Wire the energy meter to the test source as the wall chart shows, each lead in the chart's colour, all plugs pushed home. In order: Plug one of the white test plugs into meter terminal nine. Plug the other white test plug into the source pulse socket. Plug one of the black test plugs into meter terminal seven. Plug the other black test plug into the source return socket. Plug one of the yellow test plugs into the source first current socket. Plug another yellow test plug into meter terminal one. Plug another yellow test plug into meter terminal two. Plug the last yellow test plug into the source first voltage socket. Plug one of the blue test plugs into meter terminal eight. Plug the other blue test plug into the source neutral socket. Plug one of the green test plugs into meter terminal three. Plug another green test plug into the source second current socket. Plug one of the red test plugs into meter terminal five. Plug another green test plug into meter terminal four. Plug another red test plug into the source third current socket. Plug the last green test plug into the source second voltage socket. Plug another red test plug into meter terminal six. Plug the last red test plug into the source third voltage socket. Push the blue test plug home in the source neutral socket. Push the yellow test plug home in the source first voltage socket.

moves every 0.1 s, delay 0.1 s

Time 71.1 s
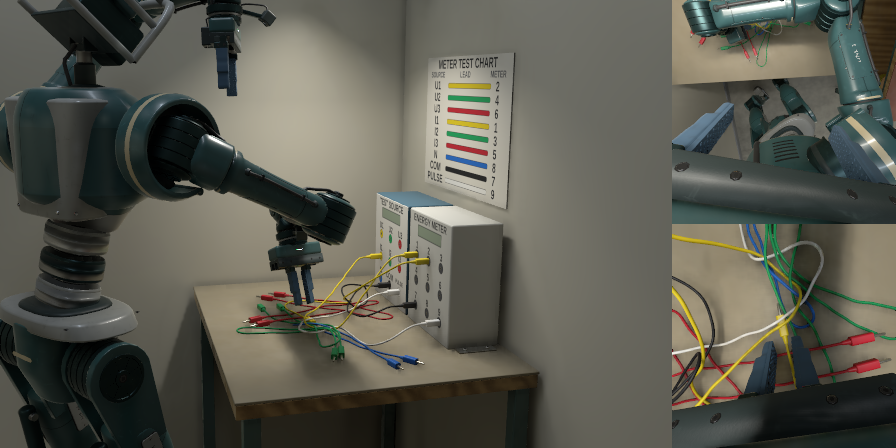C511 R486623651521592467415501447019e498566598 L449508626505599486501486401110e384469672

R500516499
R502510496
R504505493
R506502491
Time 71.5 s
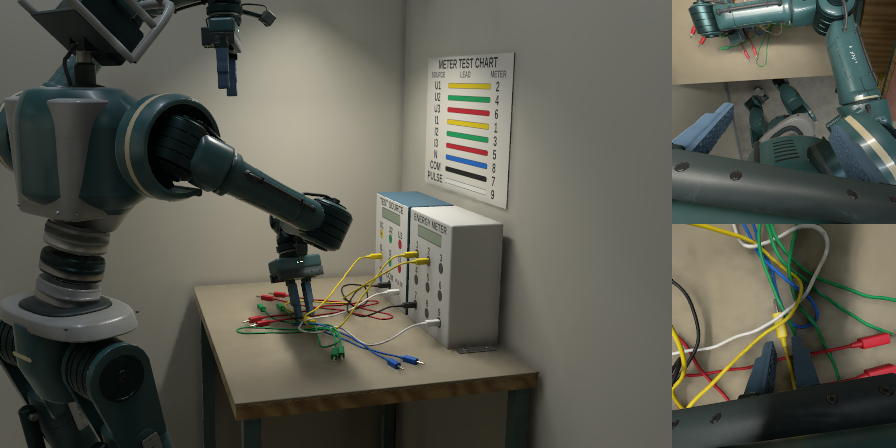C511 R486629651521592466415500448019e497568598 L449508626505599486501486401110e384469672

R506501491
R505501493
R504502495
R502503496
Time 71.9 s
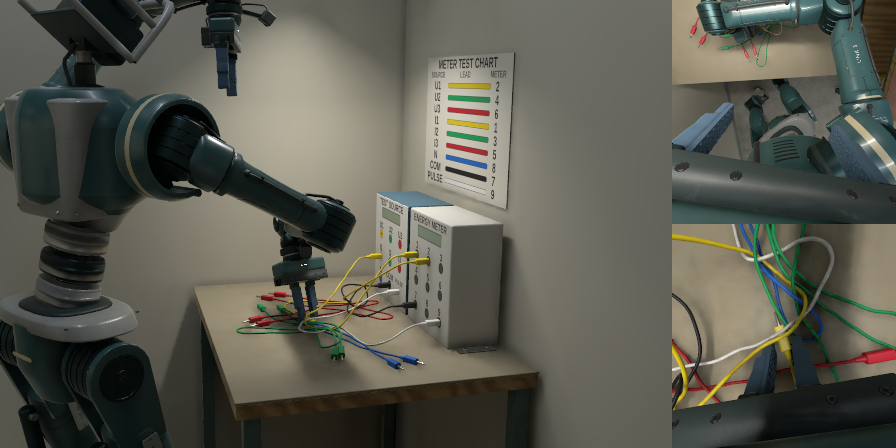C511 R488630647521592466415500448019e498568594 L449508626505599486501486401110e384469672

R502503497
Re501498501
R501503498
hold
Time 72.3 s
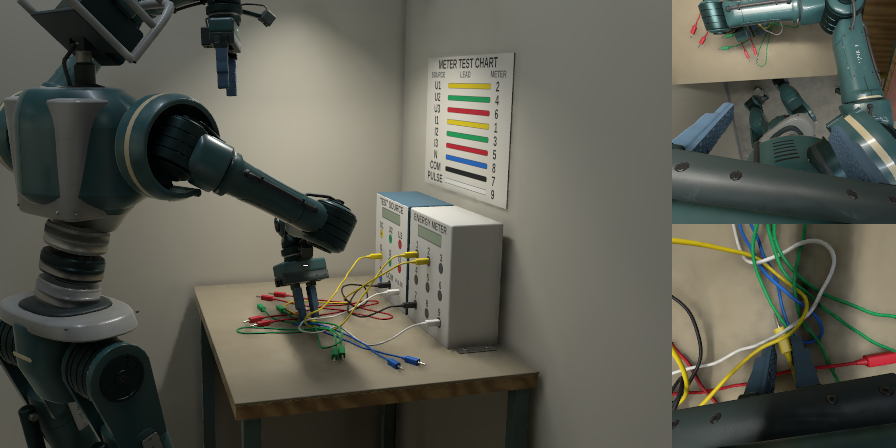C511 R489630647521592467415500448019e499568594 L449508626505599486501486401110e384469672

R501503498500500500481
hold
hold
hold
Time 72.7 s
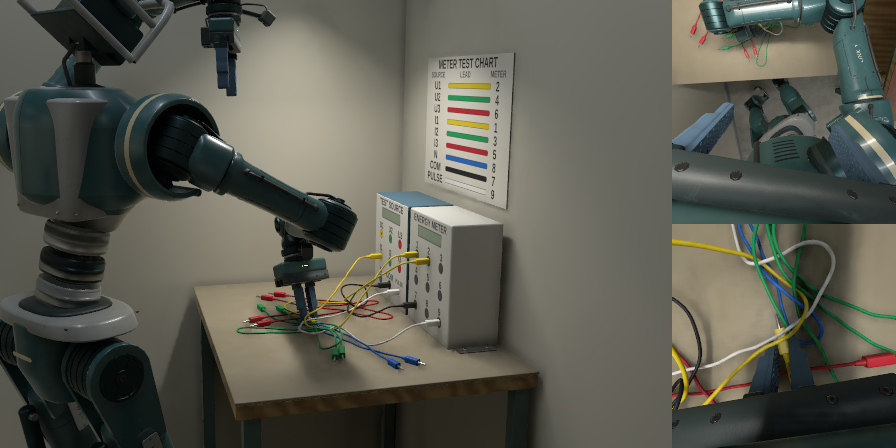C511 R489630646521592467415500448012e499567593 L449508626505599486501486401110e384469672

hold
hold
R501502501503500501500
R500500502506500504500
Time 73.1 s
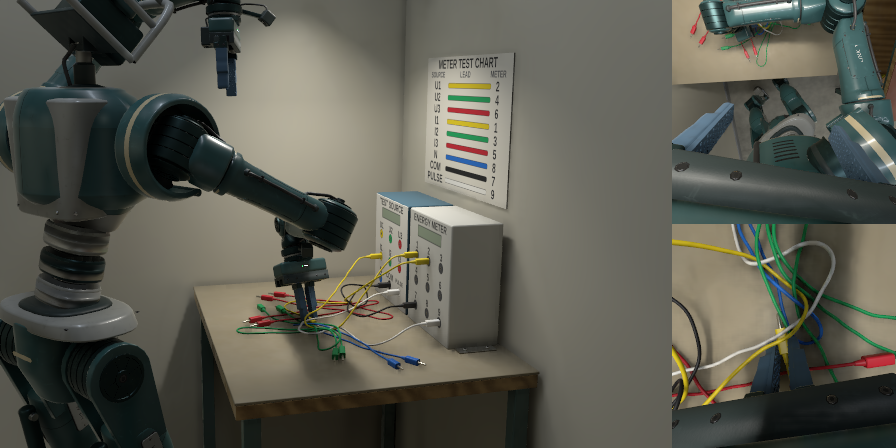C511 R489630646520592467415500448011e499567593 L449508626505599486501486401110e384469672

R498497505513500508500
R495494508520500512500
R492487512527500516500
R491478516531501519500e510492452
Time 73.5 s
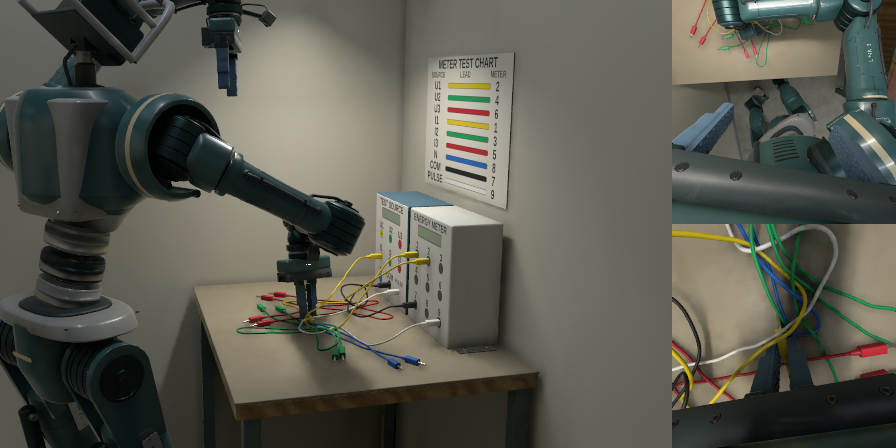C511 R487629649507599489415500447011e502567585 L449508626505599486501486401110e384469672

R492460517523500515500
R495445518512499508500
R502439522503495501500
R508443526496489497500
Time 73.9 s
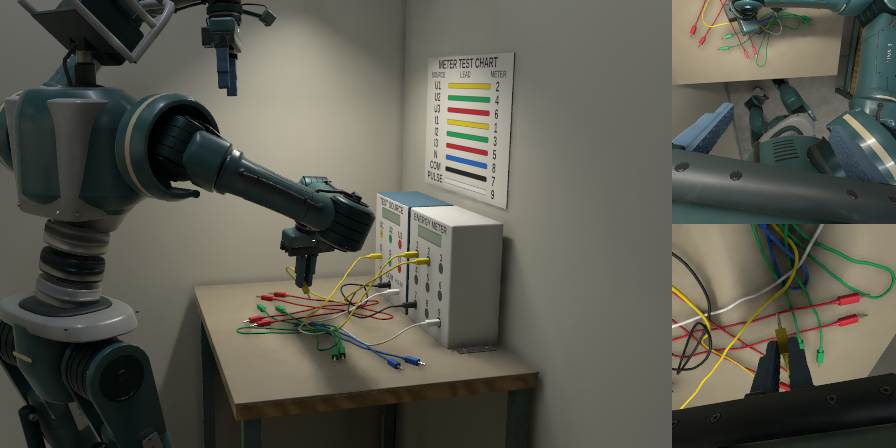C511 R485610656490598517415500447011e505562572 L449508626505599486501486401110e384469672

R514449533490476491500
R517459537486465486500
R519470539486459481500e488463563
R521479538489457478500
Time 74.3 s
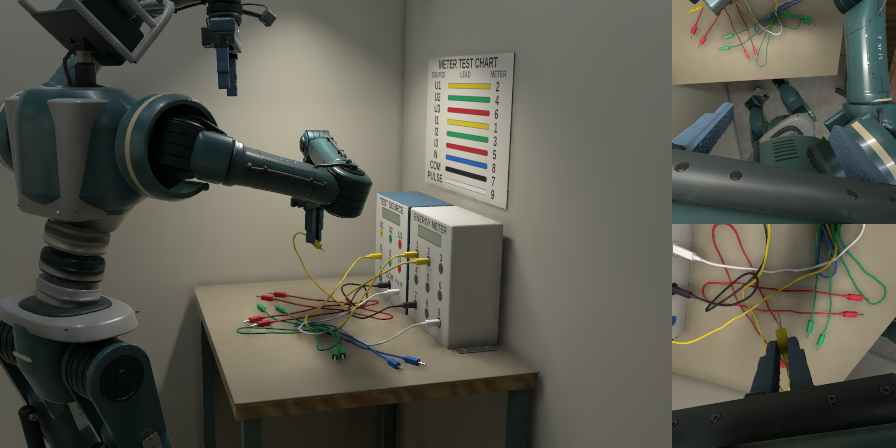C511 R491589671501600500443500418011e505552595 L449508626505599486501486401110e384469672

R525487539493456476500
R529495540497457476500
R536504542500462478500
R541512541502468482500e494496510
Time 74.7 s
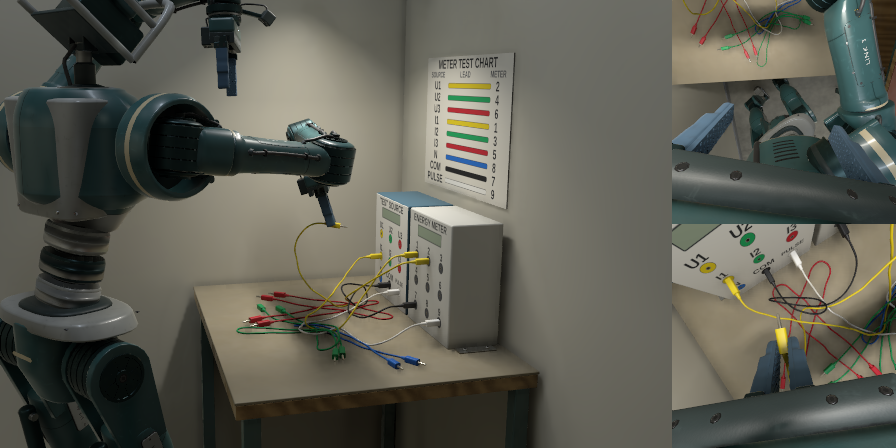C511 R502584688535594501503500400011e499540612 L449508626505599486501486401110e384469672

R539518533502480489500
R533520522502493495500
R523518512
R514512505
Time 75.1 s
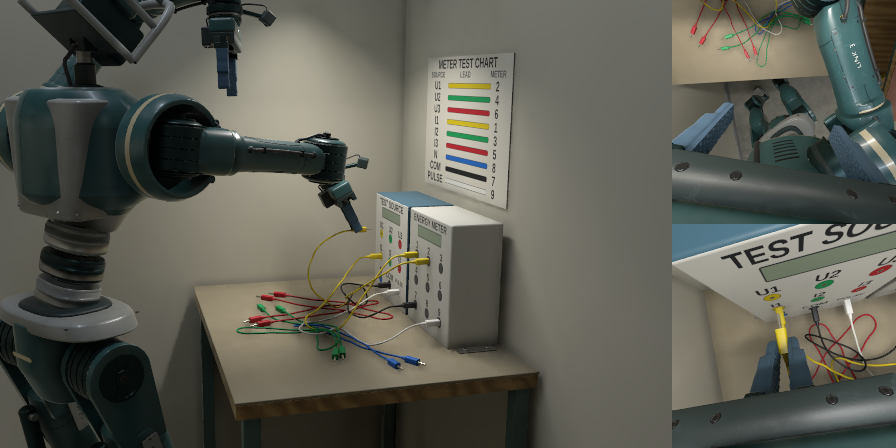C511 R517591700546588512526499403011e495540618 L449508626505599486501486401110e384469672

R507507502
hold
hold
hold
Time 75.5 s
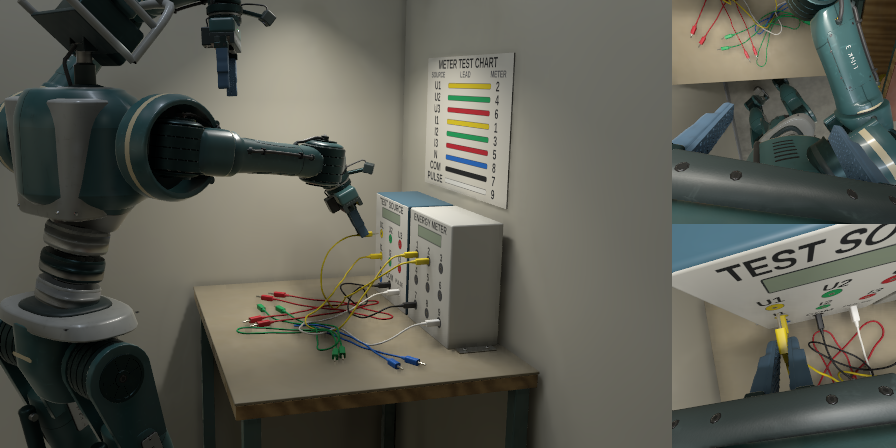C511 R520593701547588513526500403011e494541619 L449508626505599486501486401110e384469672

hold
R501500500499499503500
R503499501499498505500
R505498502499498504500
R507499502
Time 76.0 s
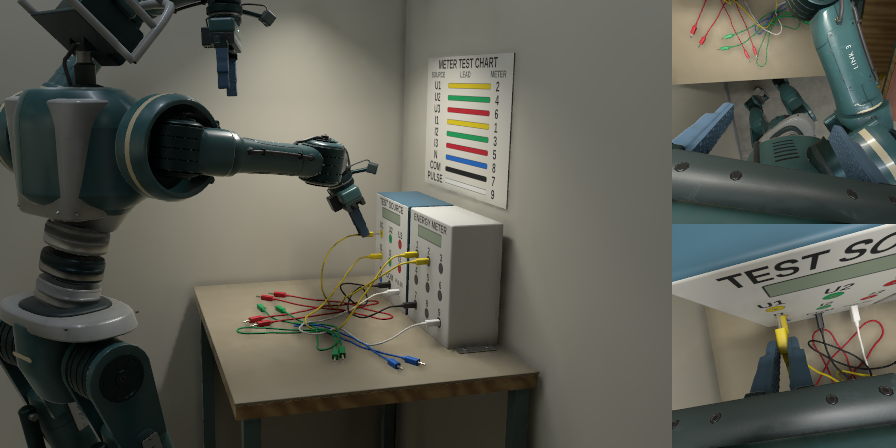C511 R520593701543589512527500404011e494541619 L449508626505599486501486401110e384469672

R509500503
R511501503
R513501503
R515501504
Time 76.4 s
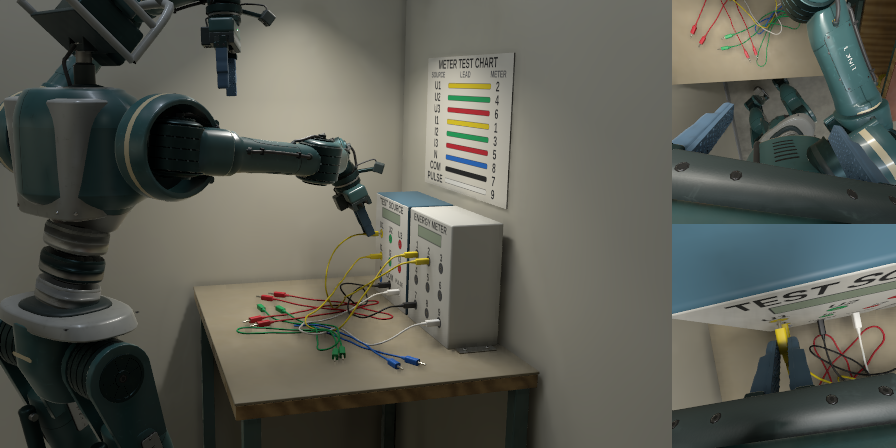C511 R524593702541590512528500404011e493541620 L449508626505599486501486401110e384469672

R514501504
R515501503
hold
R512501503
